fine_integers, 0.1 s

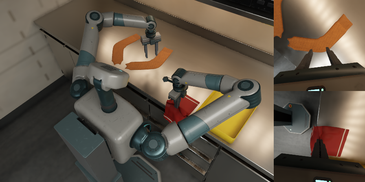R 455 -92 958, 0 0 -100, 100 0 0, 2. L 665 281 1019, 0 0 -100, 84 -54 0, 60. Base. Camera -229 -490 2060, 43 47 -77, 67 -74 -7
45528,-9207,95836,22176,22203,-3,235,66543,28067,101937,27562,14980,21,6009,0,0,0

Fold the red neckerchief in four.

44599,-9247,97158,22229,22258,-177,5,66546,28066,101932,27559,14977,19,6009,-16,1,-1
